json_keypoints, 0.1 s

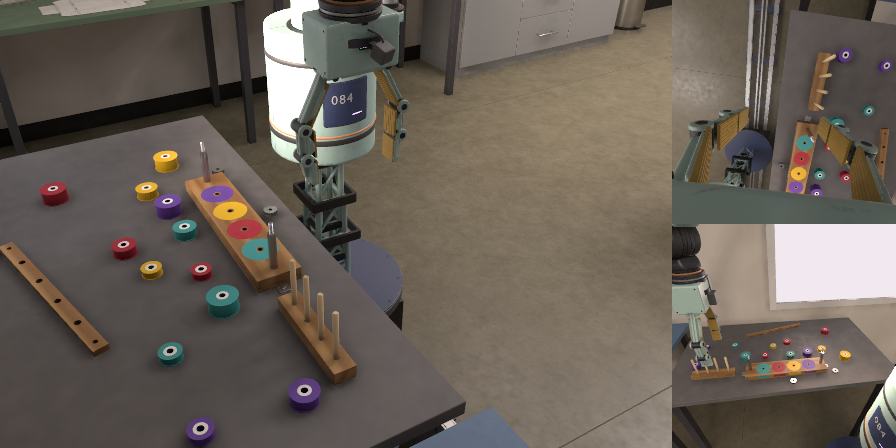R 674 -279 1071, -1 2 -100, 1 -100 -2, 134. Base. Camera 1492 -731 1574, -74 38 -56, 46 89 -1
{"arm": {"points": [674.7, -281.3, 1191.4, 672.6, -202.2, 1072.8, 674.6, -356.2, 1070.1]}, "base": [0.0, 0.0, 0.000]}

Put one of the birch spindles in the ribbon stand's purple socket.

{"arm": {"points": [675.3, -321.0, 1156.4, 674.8, -263.8, 1036.5, 676.2, -377.9, 1036.3]}, "base": [0.1, 0.0, 0.000]}
